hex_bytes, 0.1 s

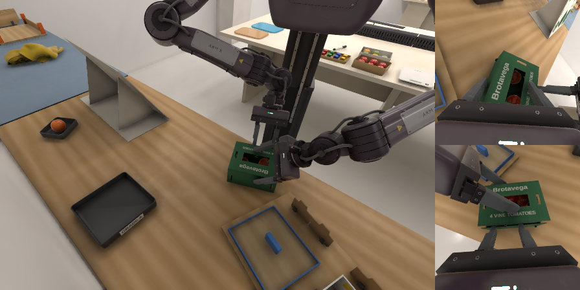R 160 499 525, -15 85 -51, -96 0 28, 47. L 132 501 441, -62 70 35, 5 -41 91, 91. Base. Camera 1373, 1 69 72, 100 -2 0

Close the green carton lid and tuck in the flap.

7D88047E28008008009207FA8008068008008002D9800800800
